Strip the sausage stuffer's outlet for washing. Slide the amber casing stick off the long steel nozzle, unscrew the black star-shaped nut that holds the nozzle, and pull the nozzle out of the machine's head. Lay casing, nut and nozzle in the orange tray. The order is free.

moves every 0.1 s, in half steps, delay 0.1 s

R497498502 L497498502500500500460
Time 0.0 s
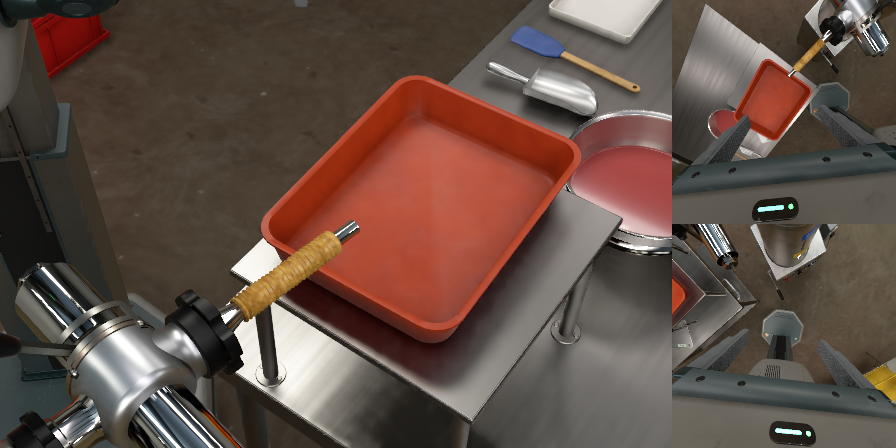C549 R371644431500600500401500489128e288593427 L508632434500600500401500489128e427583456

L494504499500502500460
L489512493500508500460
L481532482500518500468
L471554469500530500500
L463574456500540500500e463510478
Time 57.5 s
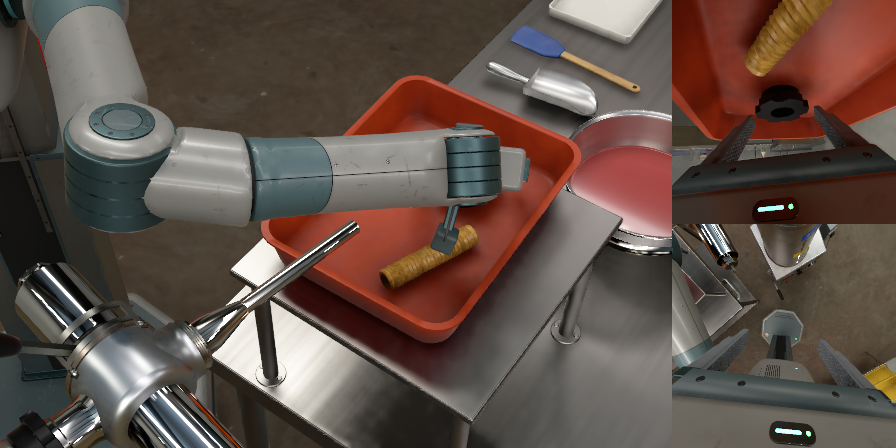C549 R372644431500600500401500489128e288593427 L538720469512571570401500517110e446655409

L439396431479518512500
L421410409471524515500
L410426395468528517500
L410436395468528517500e409392530
L433454421477520513500e437406534
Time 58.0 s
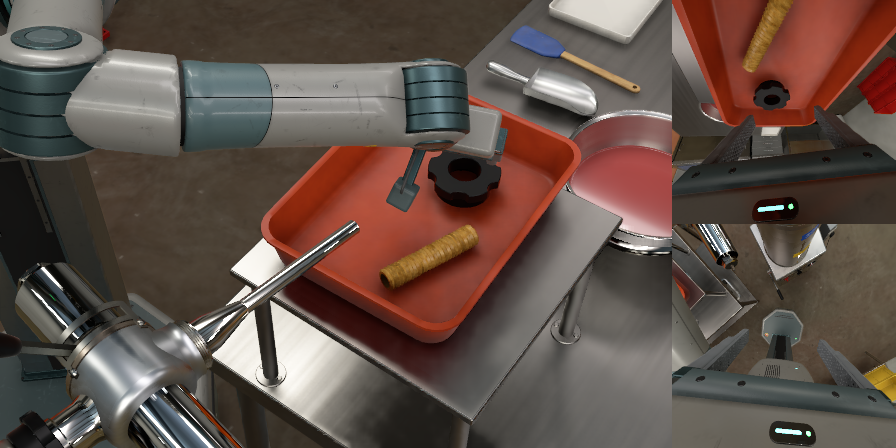C549 R371644431500600500401500489128e288594427 L525702453514582555405496531110e430632412

Le471416538
Le500430538
Le514436540
L490494490494504502460e509436541
L462480458485512507460e483432544
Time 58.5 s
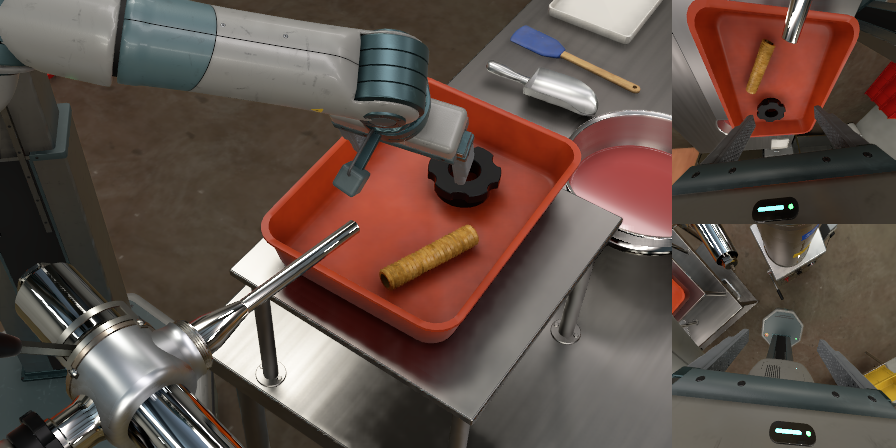C549 R371644431500600500401500489128e288594427 L519698446514587548407494537110e428617420

L431466422476520511460e456426547
L407456395470526516484e440428550
L396454383465530517500e438434551
L395458379464530518500e443442550
L394464377464530518500e450448547
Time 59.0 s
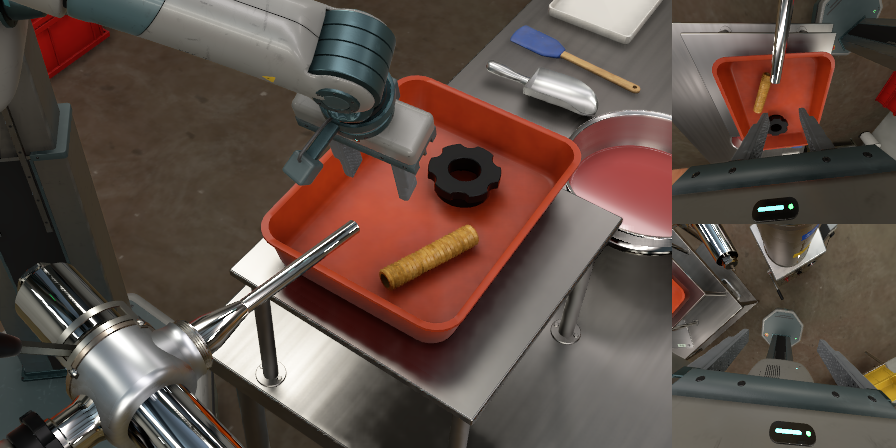C549 R371644431500600500401500489128e288594427 L505692429512594531414494551055e417603430

L395468376465530520500e458456543
L397472378466530519500e465462540
L402476388468526517500
L415480404471522515500
L435484429479516512500
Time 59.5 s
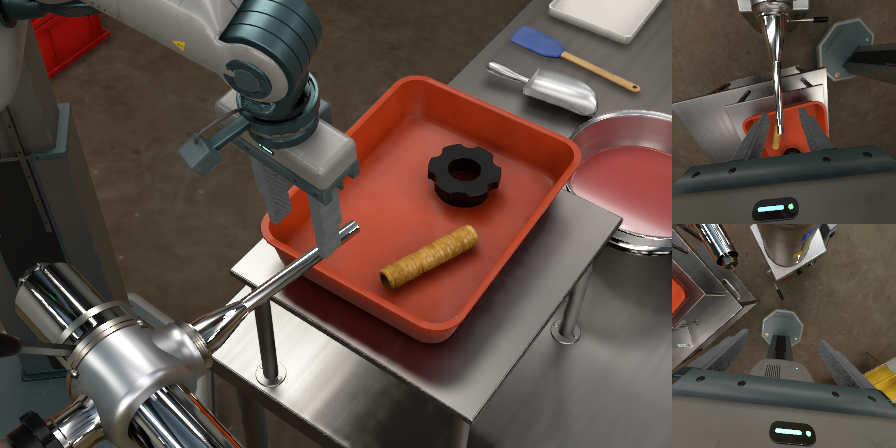C549 R371644431500600500401500489128e288594427 L486686406505600508427498568055e409595438

L456490453486512508500
L476494476
L490496490495504504500
hold
hold
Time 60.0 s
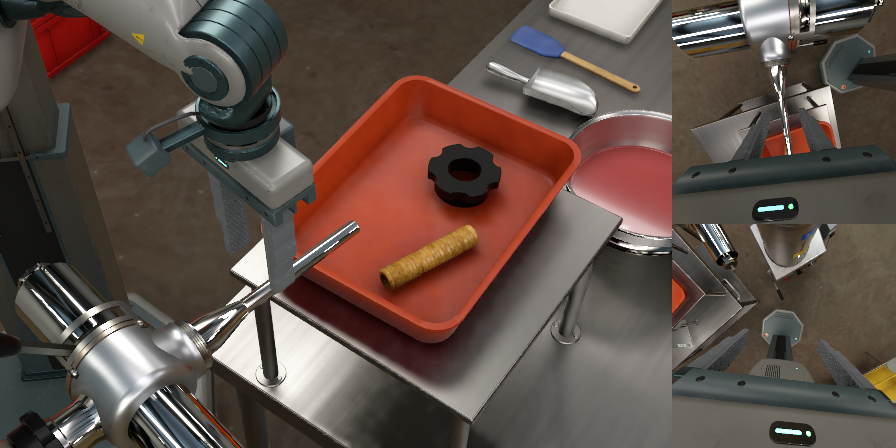C549 R371644431500600500401500489128e288594427 L479685397500600500432500573055e408594440

hold
hold
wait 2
L500500503
hold
hold
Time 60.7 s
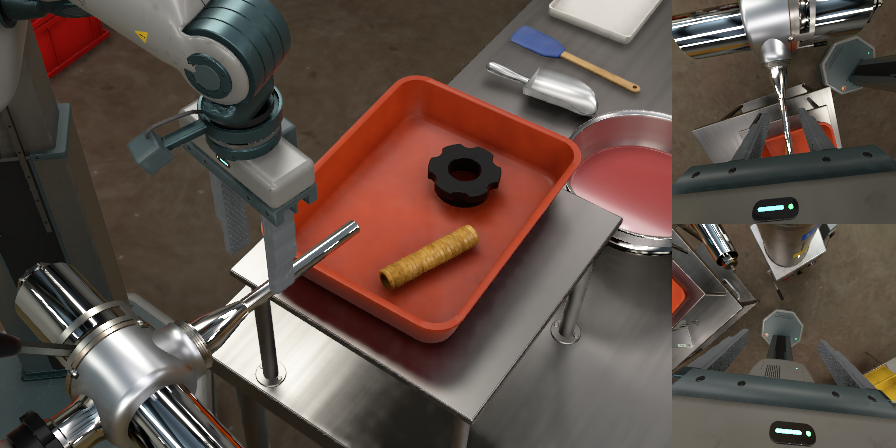C549 R371644431500600500401500489128e288594427 L479685397500600500432500573055e408594440

hold
L497504502500500500479
L497514502
L497532502
L498546501e506516482
L498558501e508520478
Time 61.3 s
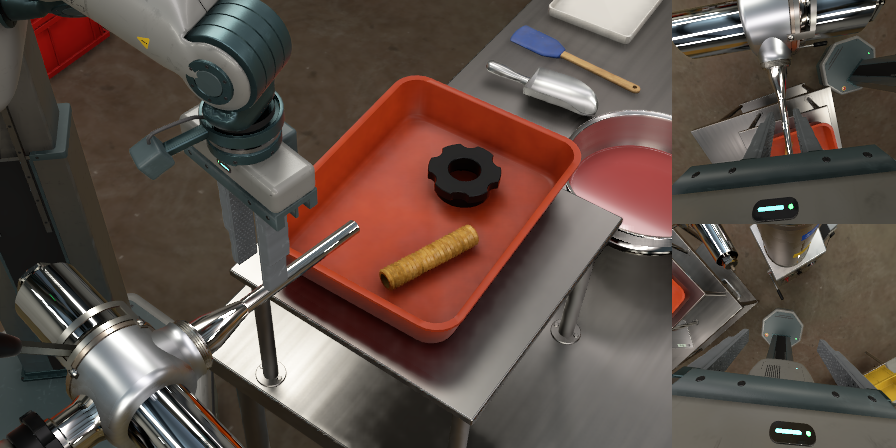C549 R371644431500600500401500489128e288594427 L479688397500600500432500573034e409595438

L498560501e510520477
L498552501e508520478
L500538503e506516482
L498520501502500499500e503510488
hold
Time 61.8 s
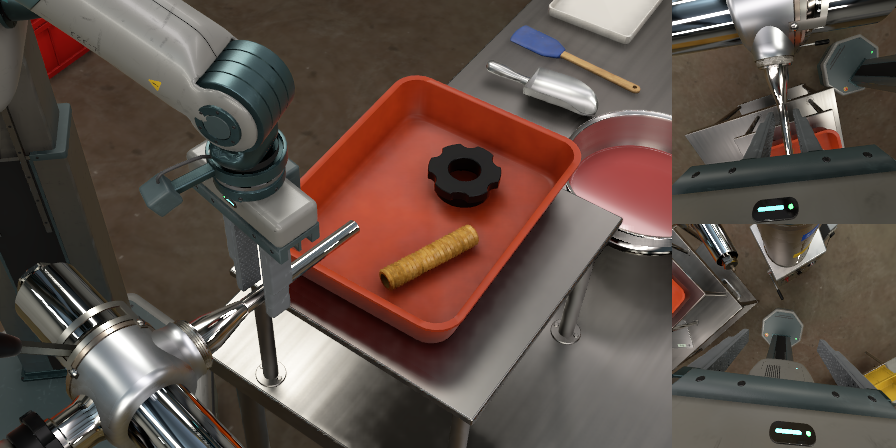C549 R371644431500600500401500489128e288594427 L479698397500600500432500573034e410598435

hold
L497500502500500500466
L498498504
hold
hold
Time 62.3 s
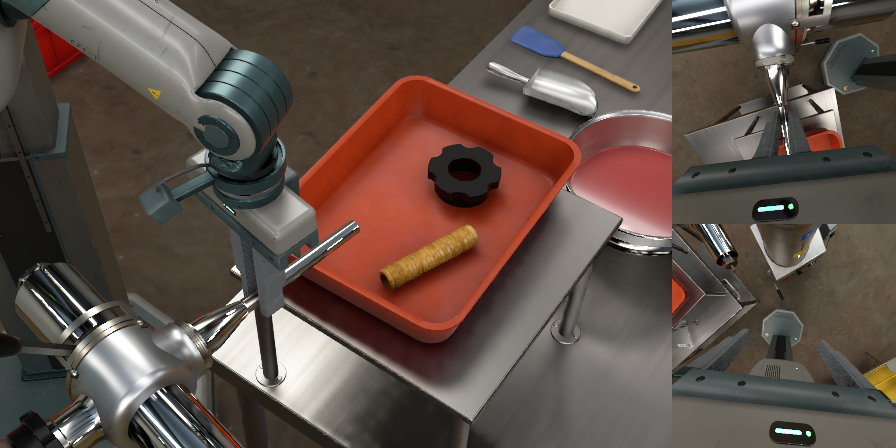C549 R371644431500600500401500489128e288593427 L479699397500600500432500573015e410598435

hold
L503498508
L507498512
L515498519
L524498527
L532498534
L542498543
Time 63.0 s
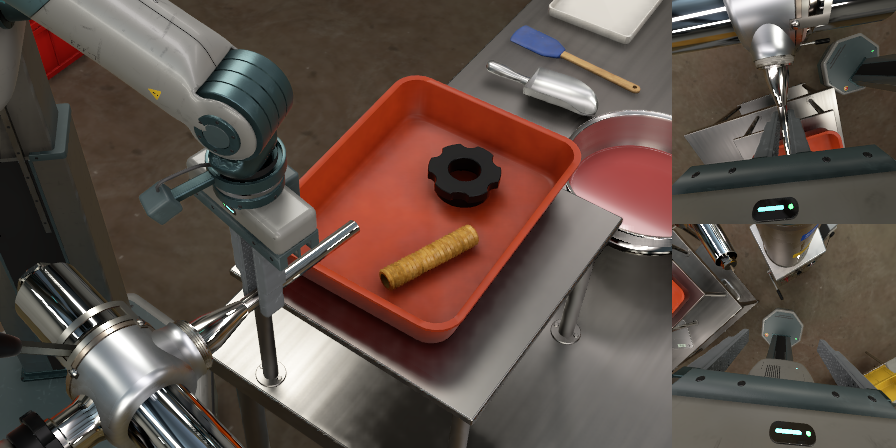C549 R370645430500600500401500489128e288593427 L479699397500600500432500573015e411597435

L562498563
L563498560
R500500500 L555498551
L540498538
Le523496507
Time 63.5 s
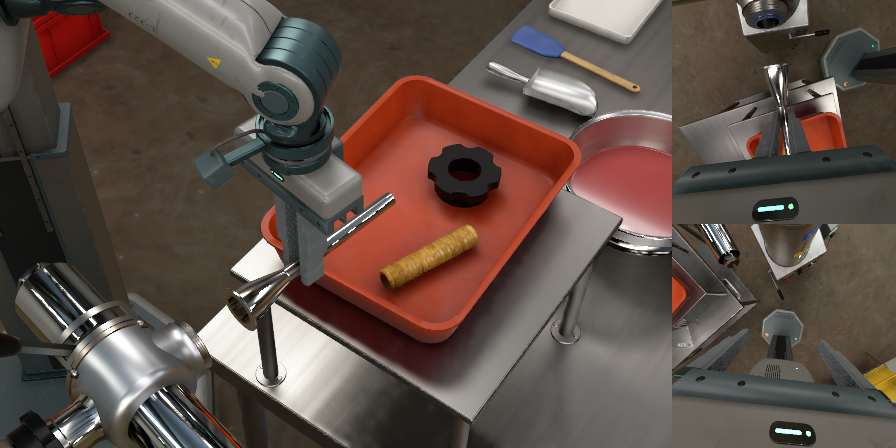C549 R372644432500600500401500489128e289594427 L491699408499600500432500573015e420595438

hold
hold
R500496510 L502496509
hold
hold
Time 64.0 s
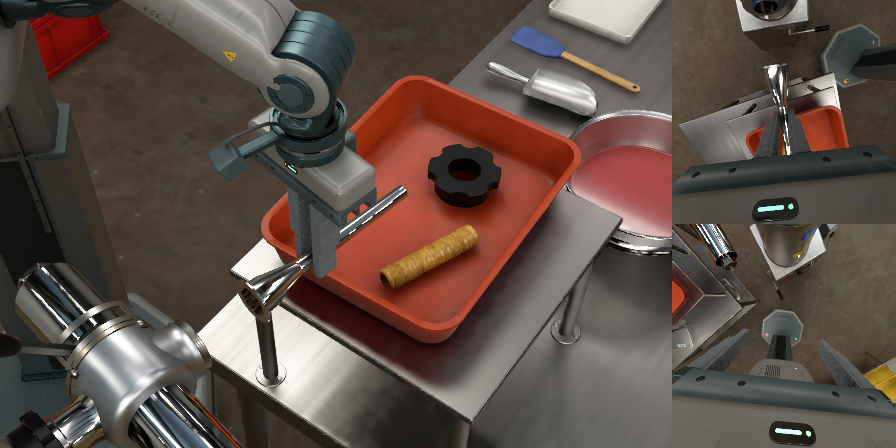C549 R371644431500600500401500489128e288594427 L492699409500600500432500573015e421595439

R498498501
hold
R496500501 L496496501
hold
hold
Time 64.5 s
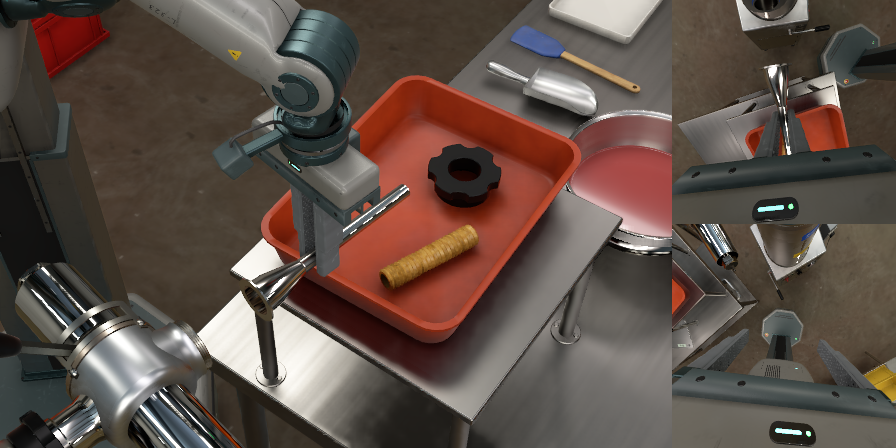C549 R371644431500600500401500489128e288594427 L493699410500600500432500573015e421595439

hold
L497496502
hold
hold
L501500512499496498500
L506502523497494500500
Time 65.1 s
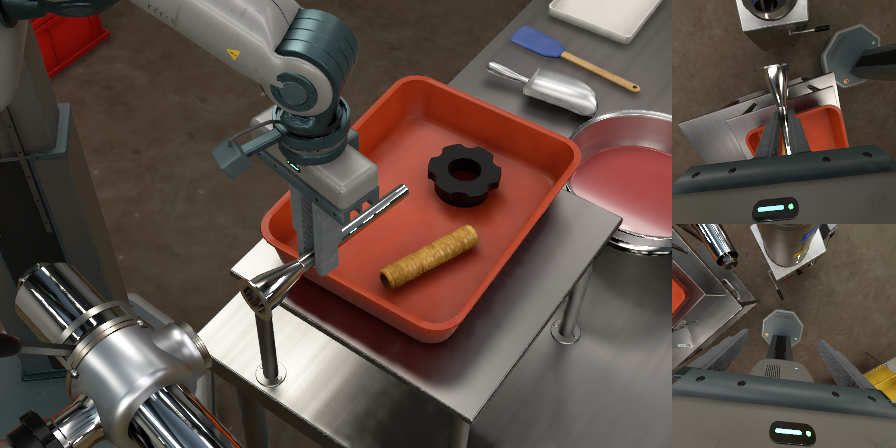C549 R371644431500600500401500489128e288594427 L493699410500600500431500573015e421595439

L515510549497486500500
L525516574497482502500
L535524603495474504500e548484526
L544530621495468504500e564480536
L546534634494464505500
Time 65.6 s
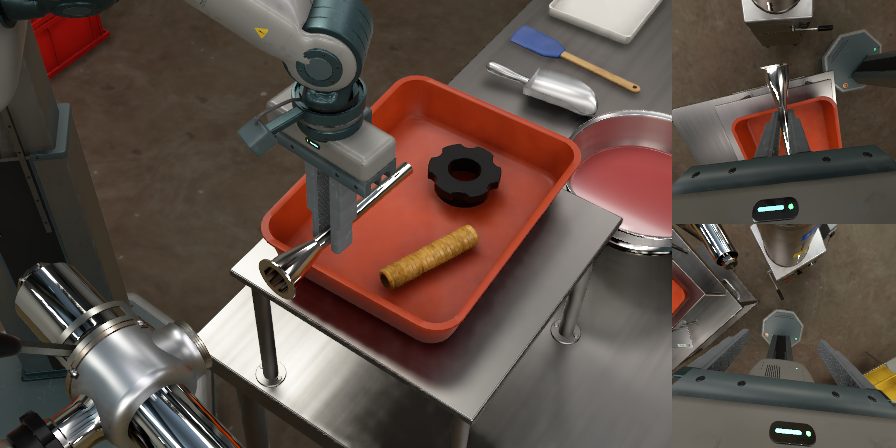C549 R371644431500600500401500489128e288594427 L498703424499600497422501563015e428592443

L549536640495464504500
L549540640495464504500
L545546632495466504500
L539562612497470502500e599504542
L529578589497476502500e598514535
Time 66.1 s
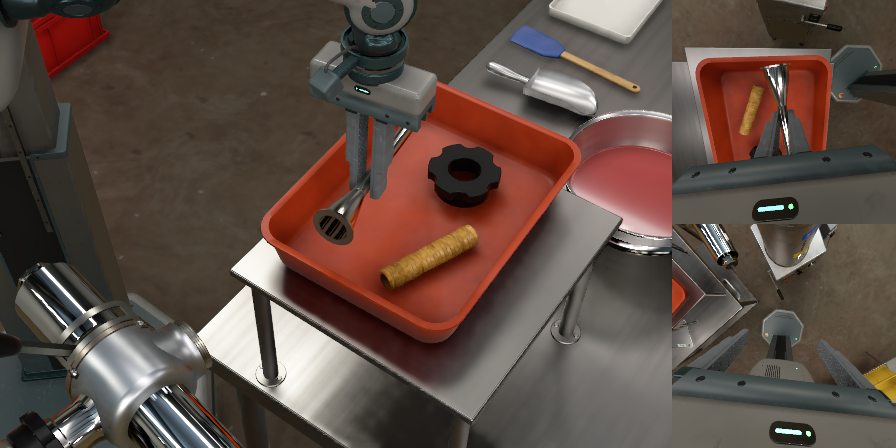C549 R371644431500600500401500489128e288594427 L508712449497600493410500543015e446589453

L518590555e593524521
L506592531
L501576512
L497554505
L496532501
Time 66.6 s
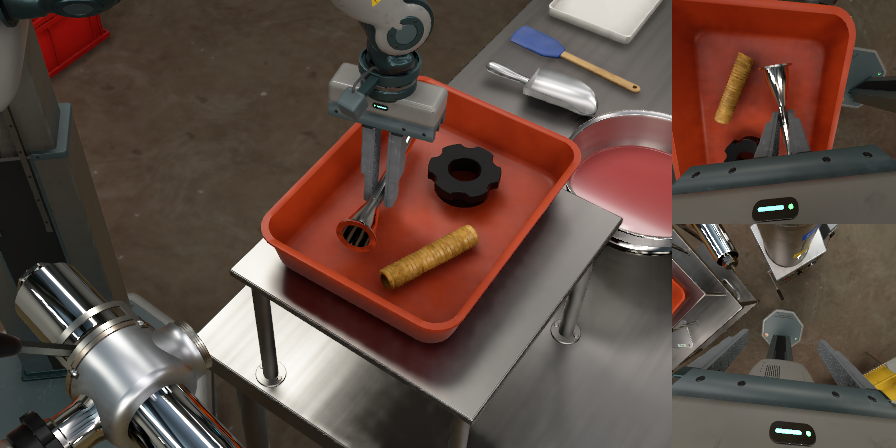C549 R372644431500600500401500489128e288594427 L511729456497600492407500537015e461594456

L497516502
L497506502
L497500502499500498521
hold
hold
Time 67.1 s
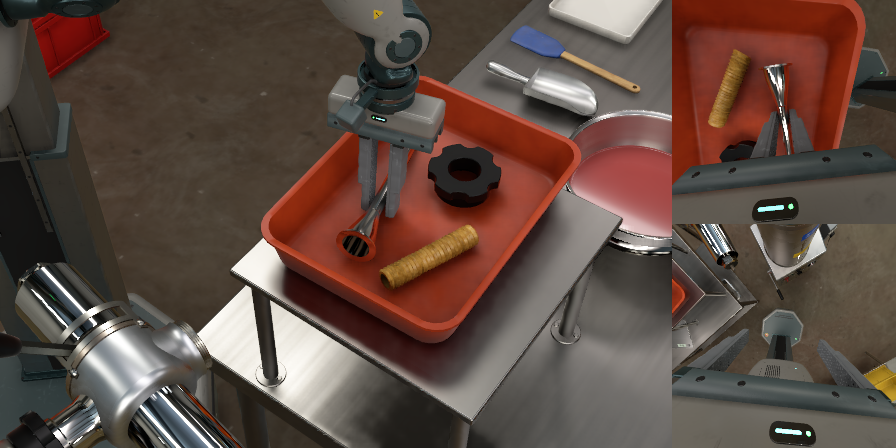C549 R371644432500600500401500489128e288594427 L511731456497600492407500537036e463595456

hold
hold
hold
hold
L498480504
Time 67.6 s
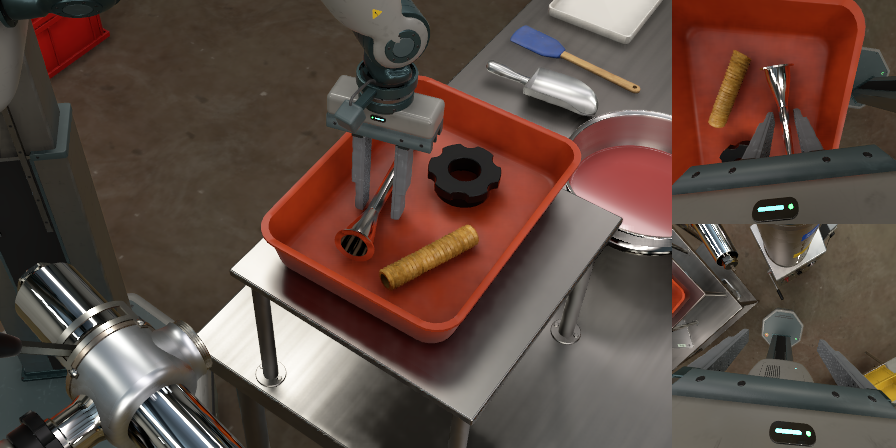C549 R371644431500600500401500489128e288594427 L511731456497600492407501537036e463594457

L500458503
L498420501
L497386500e419464494
L496362501e408460499
L497354502e410462505
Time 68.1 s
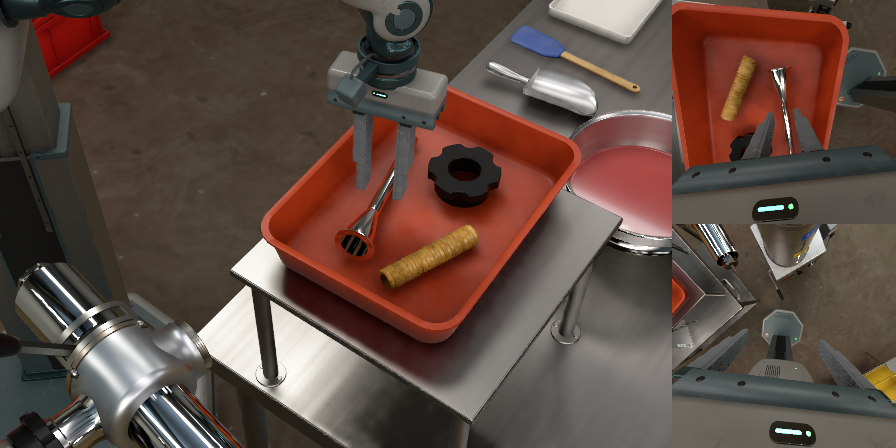C549 R372644431500600500401500489128e288594427 L511716456498600491407501537036e452589457

L497376505e428472505
L498406504e448480505
L500444503e471490502
L498472501e486496498
L498488501e495500497
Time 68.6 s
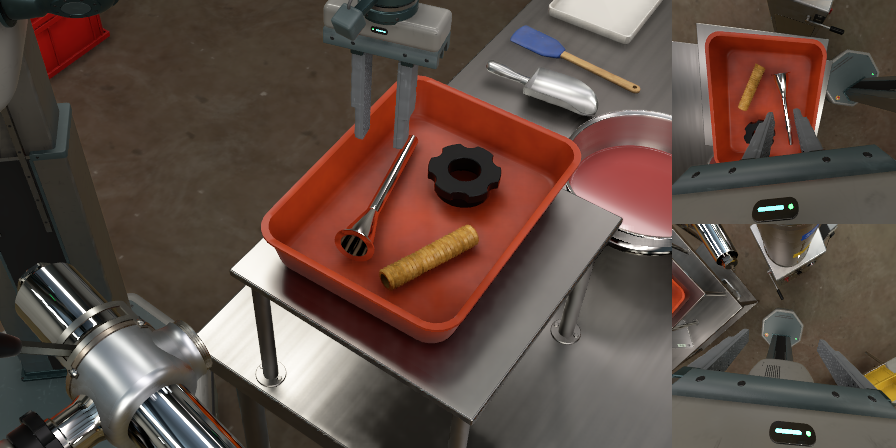C549 R371644431500600500401500489128e288594427 L511699456498600492407501537036e441585458

Le499502496
hold
hold
hold
hold
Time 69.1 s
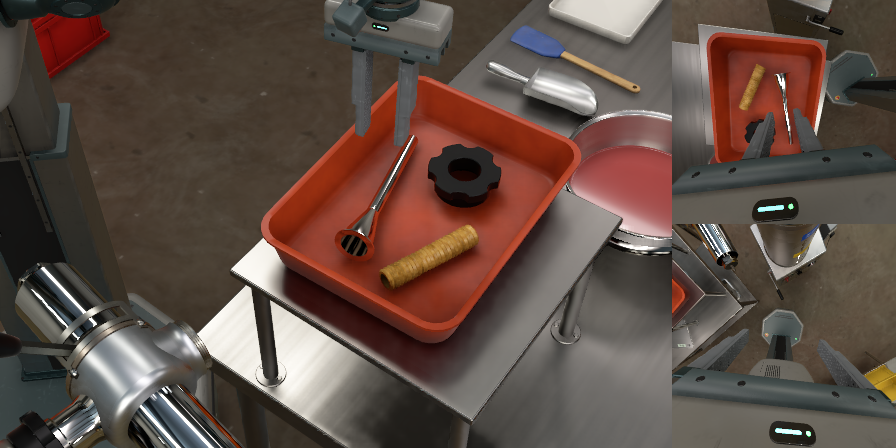C549 R371644431500600500401500489128e288594427 L511698456497600492407501537036e441585458

hold
hold
hold
hold
hold
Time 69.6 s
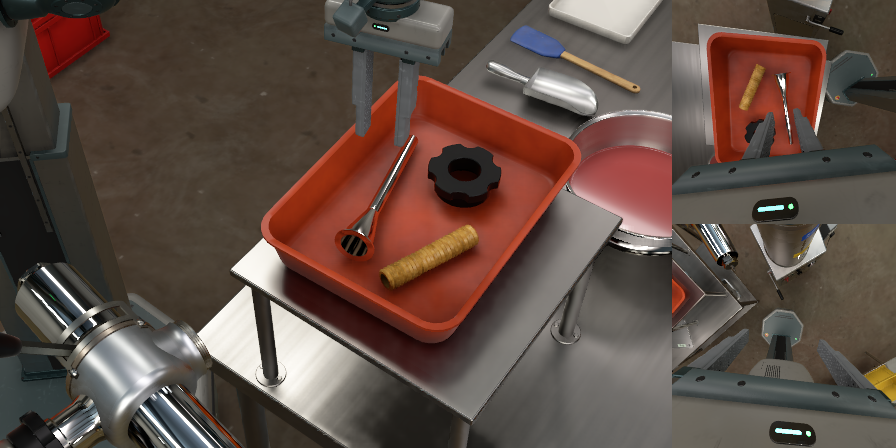C549 R372644431500600500401500489128e288594427 L511698456497600492407501537036e441585458

hold
hold
hold
hold
hold
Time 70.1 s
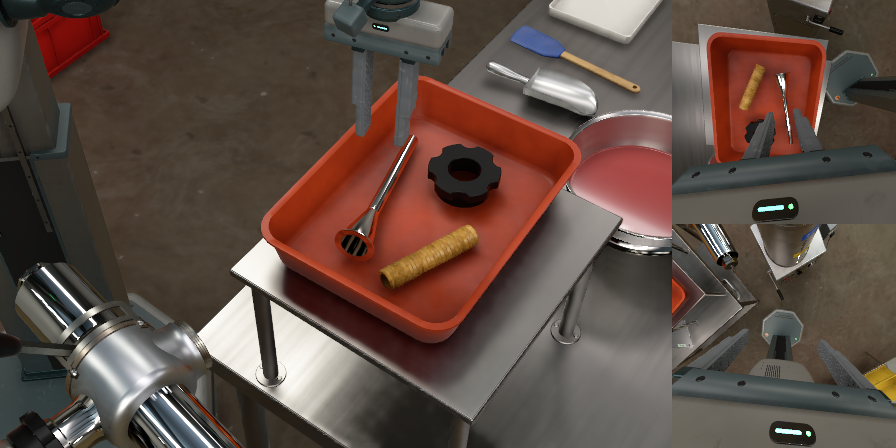C549 R371644431500600500401500489128e288594427 L511698456497600492407501537036e441585458

done
